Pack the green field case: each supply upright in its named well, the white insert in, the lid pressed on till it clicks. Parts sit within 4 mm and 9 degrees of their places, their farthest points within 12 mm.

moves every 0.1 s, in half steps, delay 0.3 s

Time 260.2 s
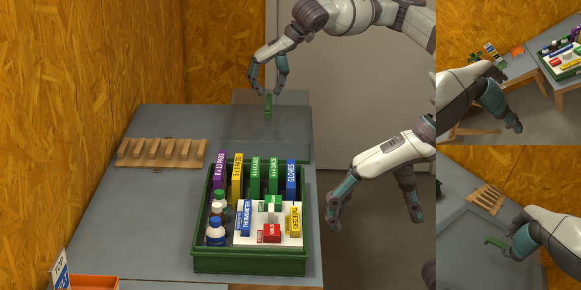C526 R535690734500600499401500511028t521534653i529583654m506583654e651655804 L566660504501600500600499504119t521514652i530370654m506370654e685656461

R500530498t500502500i500499500m500499500
R500526500t500505500i500496500m500496500
R500518502
Rt500505500i500495500m500496500
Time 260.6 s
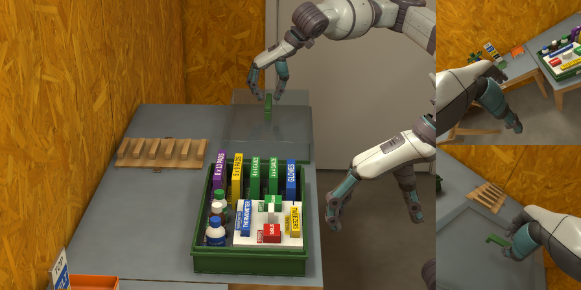C526 R535695733500600500401499510028t521534653i529583654m506583654e651655804 L566660504501600500600499504119t521514652i530370654m506370654e685656461

R500502500t500504500i500495500m500496500
Rt500504500i500495500m500496500
Rt500504500i501500500m500496500
Rt501506498i500496498m500499499
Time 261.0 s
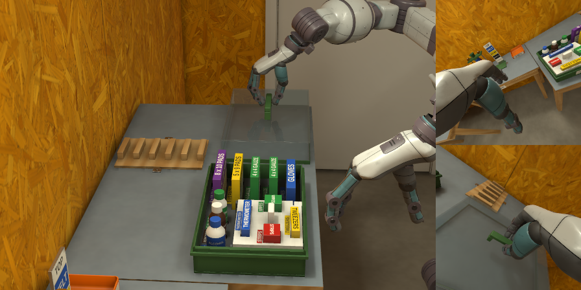C526 R535699733499600500401499510018t521540653i529578655m506578654e651656805 L566660504501600500600499504119t521514652i530370654m506370654e685656461

Rt502519493i500487495m500495497
Rt504531487i499478492m500490496
Rt504534485i499477491m501489495
R500496500
R500490500i500477491
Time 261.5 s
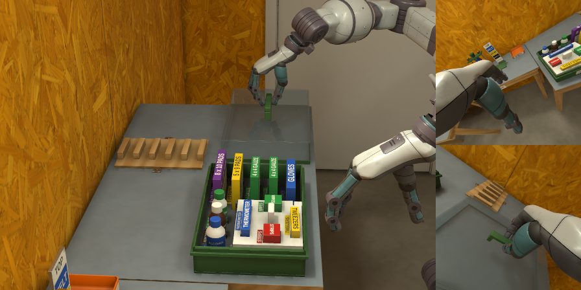C526 R535699733499600500401499510012t521543653i530575654m506576654e651656805 L566660504501600500600499504119t521514652i530370654m506370654e685656461

R500480500m500489496
R500474500
R500476498
R500478498
hold
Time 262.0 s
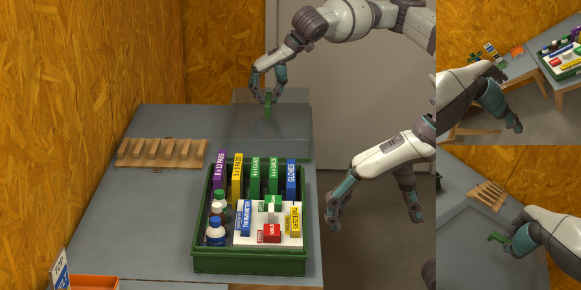C526 R535697733500600500401500510011t521544652i529575654m506576654e651656804 L565660504501600500600499504119t521514652i530370654m506370654e685656461

R500492500
hold
R500496500
R500494500
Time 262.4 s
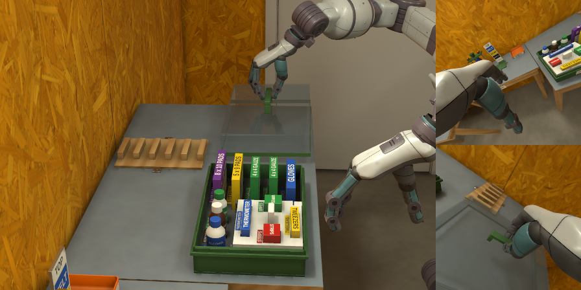C526 R535694733499600500401499510011t521544652i529575654m505576654e651655804 L565660504501600500600499504119t521514652i530370654m506370654e685656461

R500486498
R500474496
R499456488
R498440476
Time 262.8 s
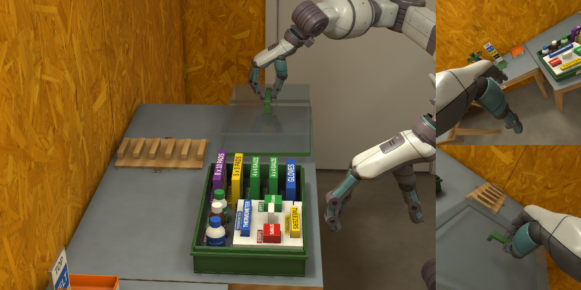C526 R535693733500600500401500510011t521544652i529575654m505576654e651655804 L565660504501600500600499504119t521514652i530370654m506370654e685656461

R495428454
R490422433
R488426417
R488434411e416450470
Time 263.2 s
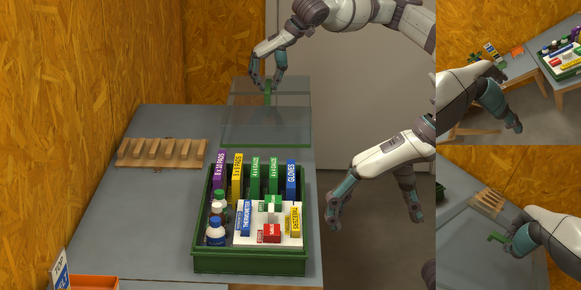C526 R535684730499600500401499510011t521544652i529575654m505576654e647653804 L565660504501600500600499504119t521514652i530370654m506370654e685656461

R488444405e416446466
R487448403e414450462
R487454399e411450454
R487458399500498502500e415450448
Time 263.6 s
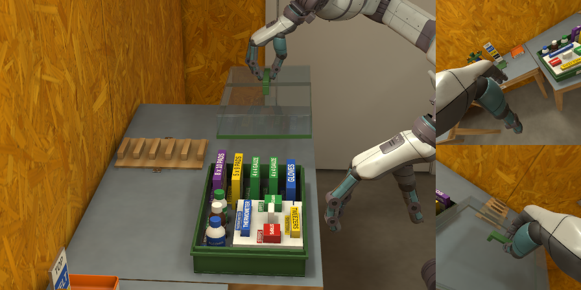C526 R532669712499600500401499510011t521544652i529575654m505576654e631645799 L565660504501600500600499504119t521514652i530370654m506370654e685656461

R487462397t504532486m501488494e418446440
R487466395e418450436
R487470395e419454430
R485474395e423456427
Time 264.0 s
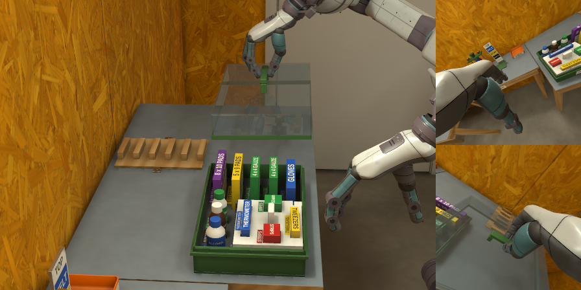C526 R530660690499600500400499509011t521544652i529575654m505576654e613634789 L565660504501600500600499504119t521514652i530370654m506370654e685656461

R485482393502498502500e427456423
R485486393e429460417
R487490391e433466417
R487496393e438470414
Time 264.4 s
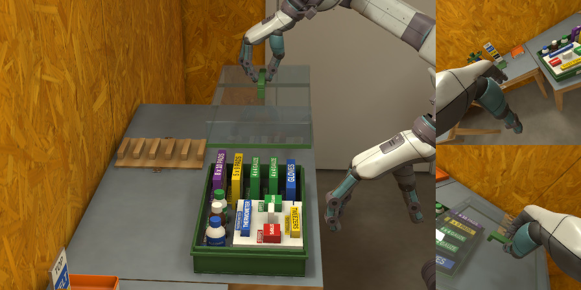C526 R527655667499600500400499509011t521543652i529575654m506576654e595624775 L565660504501600500600499504119t521514652i530370654m506370654e685656461

R485502393e440476412
R485508393e444480410
R487514393500498502500e448486408
R487520395e452490407
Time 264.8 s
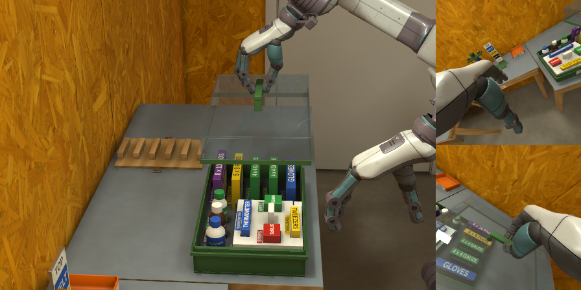C526 R524655644498600501400498508011t521543652i529575654m506576654e581616756 L565660504501600500600499504119t521514652i530370654m506370654e685656461

R487528397e456496409
R489536403e460504413
R490546417e465514425
R491550431e470520438
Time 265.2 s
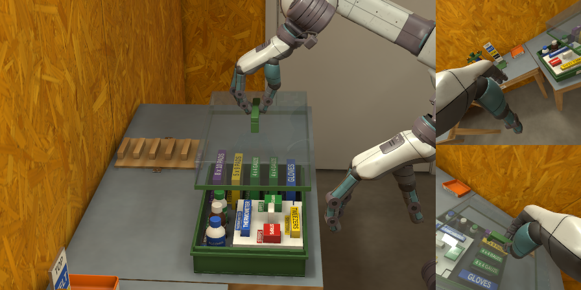C526 R521659621498600501400498508011t521543652i529575654m506576654e569613736 L565660503501600500600499504119t521514652i530370654m506370654e685656461

R495550454e479520458
R498548474e486520477
R499538488e491518491
R500528496e494514498
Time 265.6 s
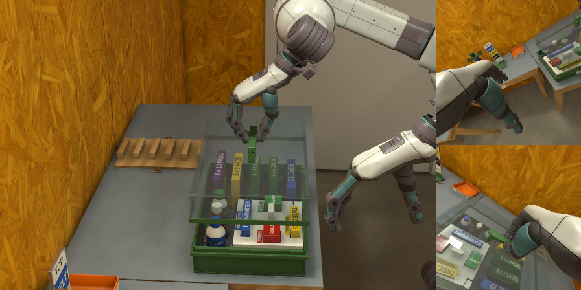C526 R519669604498600501400498508011t521543652i529575654m506576654e561616718 L565660503501600500600499504119t521514652i530370654m506370654e685656461

R500516500e498506500
R502510500500500502500
R502504500
hold
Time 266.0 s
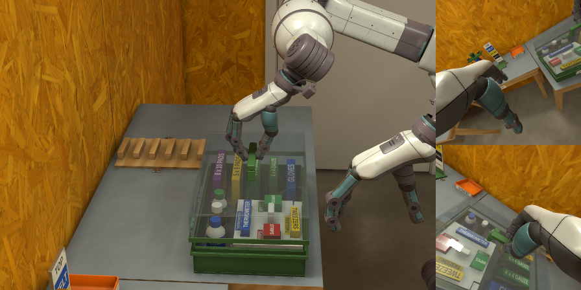C526 R518678601498600501400497508011t521543652i529575654m506576654e558619714 L565660504501600500600499504119t521514652i530370654m506370654e685656461

hold
hold
hold
R500504500500500498500
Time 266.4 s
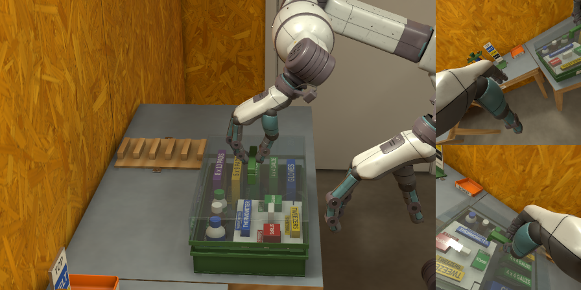C526 R518679601497600501400497508011t521543652i529575654m506576654e558620714 L565660503501600500600499504119t521514652i530370654m506370654e685656461

R502512498
R502514498
R500510500
R500508500
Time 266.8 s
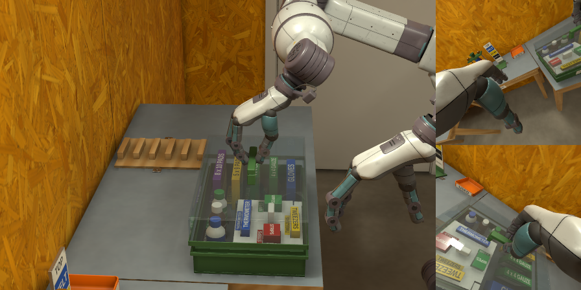C526 R518680601498600501400498508011t521543652i529575654m506576654e558621715 L566660503501600500600499504119t521514652i530370654m506370654e685656461

R502506500
R502506500
R500504500
hold
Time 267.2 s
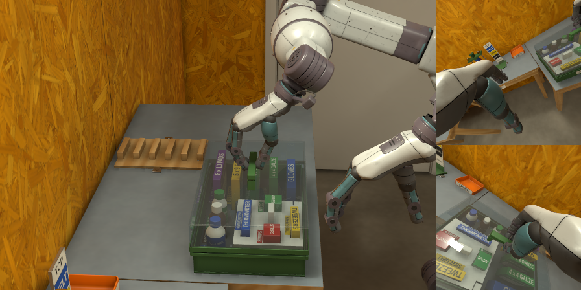C526 R518683601498600501400498508011t521543652i529575654m506576654e557623714 L565660504501600500600499504119t521514652i530370654m506370654e685656461

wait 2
R500510500
R500518500
R500526500
R500534500
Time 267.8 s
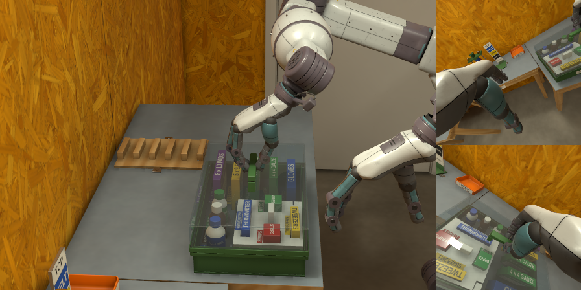C526 R518684601498600501400497508011t521543652i529575654m506575654e557623714 L566660504501600500600499504119t521514652i530370654m506370654e685656461

R500540500t505533486m501490496e496512500
R500544502
R500546500
R498548500
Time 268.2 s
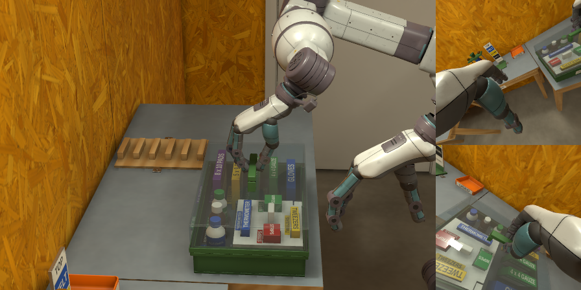C526 R518685601496600500400496508011t521544652i529575654m506576653e557624714 L566660504500600500600500504119t521514652i530370654m506370654e685656461

hold
hold
R498536500
R498524500
R498512500500498496500
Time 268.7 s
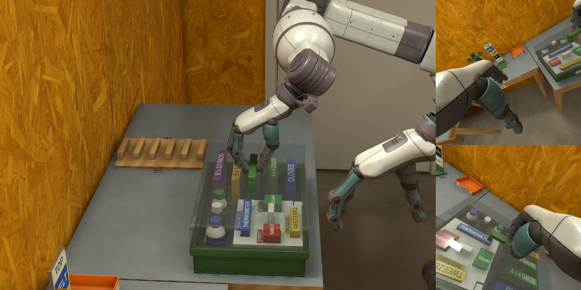C526 R519685601496600500400496508011t521544652i529575654m506576653e557624714 L566660504500600500600500504119t521514652i530370654m506370654e685656461

R498504500
R500498500
R500494500
R500492500
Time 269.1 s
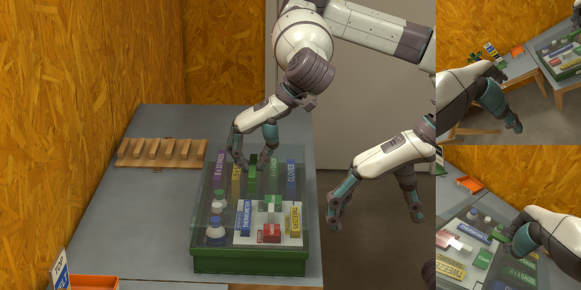C526 R518685601497600500400497507011t521544652i529575654m506576653e557624715 L566660504501600500600499504119t521514652i530370654m506370654e685656461

R500490500e502492498
Re502492498
hold
hold
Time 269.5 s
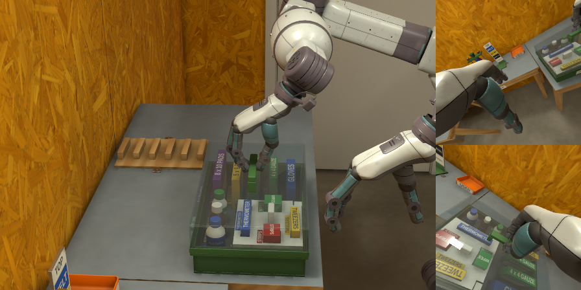C526 R518684601498600500400498507011t521543652i529575654m506576654e557624715 L565660503501600500600499504119t521514652i530370654m506370654e685656461

R500496500
R500502500t503526490i500482494m500492497
R500504500t501509497i500494498m500497499
Rt500499500i500501500m500501500
hold
Ri500501500m500501500
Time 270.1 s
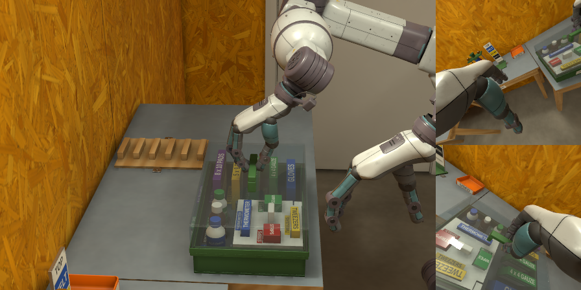C526 R518684601498600500400497507012t521543652i529575654m506576654e557624715 L566660504501600500600499504119t521514652i530370654m506370654e685656461

Rt500500499i500501500m500501500
Rt500498500i500503500m500503500
R500502500t500492500i500507500m500508500
Rt500488501i501509500m500509500
Rt500492500i501505500m500506500
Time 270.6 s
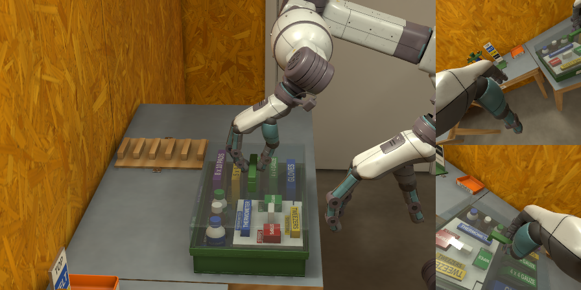C526 R518685601498600500400498507016t521541652i529578655m506578654e557624715 L566660504501600500600499504119t521514652i530370654m506370654e685656461

Rt500496500m500501500
hold
R500498500
R500490500
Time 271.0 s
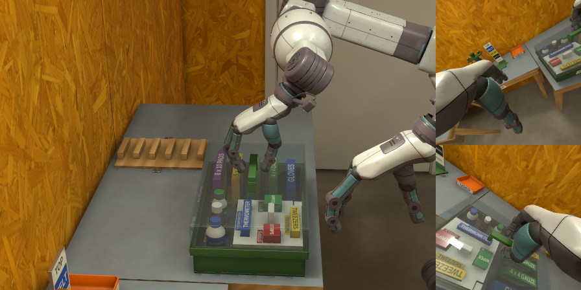C526 R518685601498600500400498507035t521531653i530585655m506586654e557624715 L566660504501600500600499504119t521514652i530370654m506370654e685656461

R500478500t500498500i500503500m500503500
R502462500t500494500i500506500m500506500e508474499
R506446498t500491500i500509500m500509500e512464501
R518426497t501489500i500511500m500511500
R534418496t501489500i500511500m500511500
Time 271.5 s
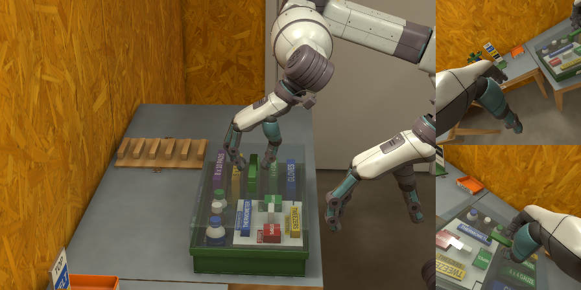C526 R518682601498600500400498507035t521530653i530585655m506585654e557623715 L565660504501600500600499504119t521514652i530370654m506370654e685656461

R557418494t500488500i500511500m500511500e518452495
R575430491t500489500i500511500m500511500e519452491
R583444490i500507500e517456489
R585460492e515462487
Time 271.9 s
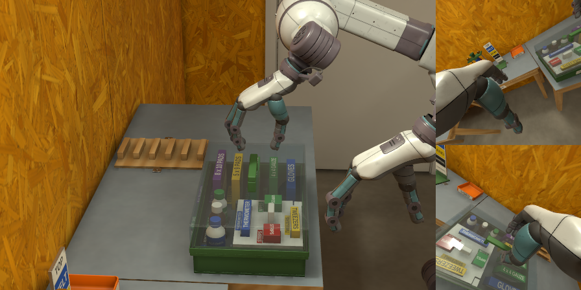C526 R522668600498600500400498507058t521519653i530598655m506598654e560615715 L565660504501600500600499504119t521514652i530370654m506370654e685656461

R577474491e513468487
R563484492
R542492495
R524498498
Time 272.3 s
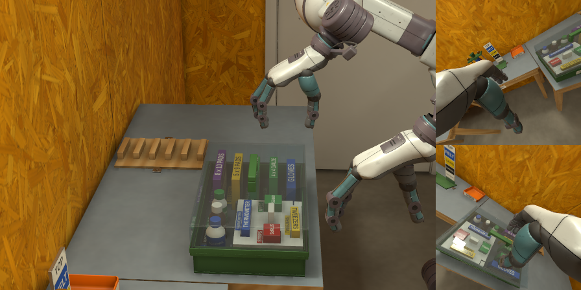C526 R539655599497600500400497507079t521508653i530608655m506608654e564605713 L566660503501600500600499504119t521514652i530370654m506370654e685656461

R510500499
hold
hold
hold
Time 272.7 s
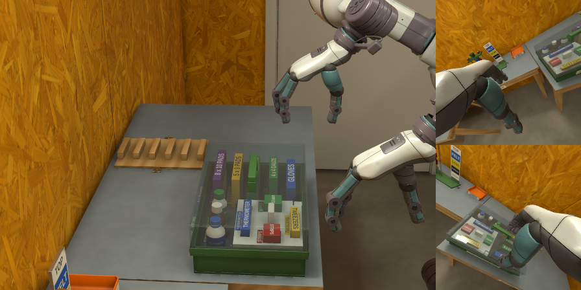C526 R549653598497600500400497507079t521508653i530608655m506608654e565602711 L566660503501600500600499504119t521514652i530370654m506370654e685656461

hold
hold
hold
hold
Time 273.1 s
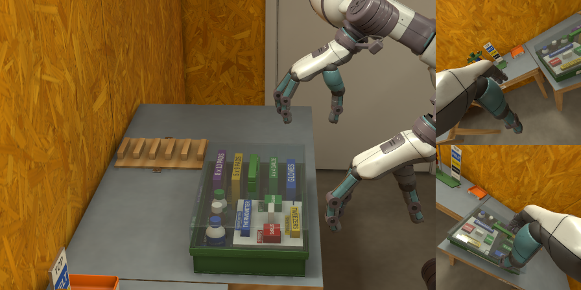C526 R550653598498600500400498507079t521508653i530608655m506608654e565602711 L566660504501600500600499504119t521514652i530370654m506370654e685656461

hold
hold
hold
hold
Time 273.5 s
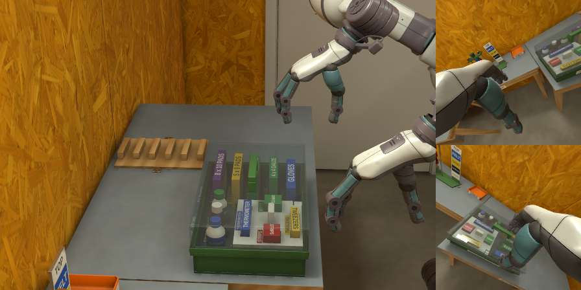C526 R550653598498600501400498507079t521508653i530608655m506608654e565602711 L566660504501600500600499504119t521514652i530370654m506370654e685656461

done
